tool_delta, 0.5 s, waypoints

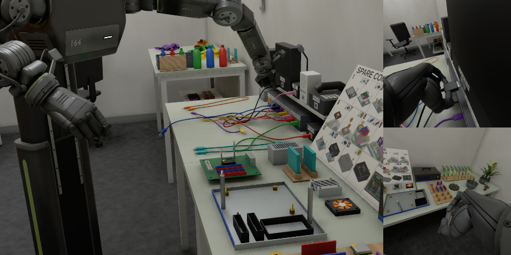R -187 257 797, 31 87 39, 78 0 -63, 8, tips 15 25 91, 15 55 92, 5 36 62, -8 34 56, -18 33 50. L 308 404 1751, 50 86 12, 28 -3 -96, 7, tips 12 -26 91, 15 -53 93, 6 -38 52, -9 -36 47, -18 -35 43. Base. Camera 519, -2 30 95, 100 6 0

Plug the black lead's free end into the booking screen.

R499500500500500500501i500499499m500500500r500500500l501499500 L504501500500501499493t504477484i506526479m500500500r501501500l500500500 B500500500
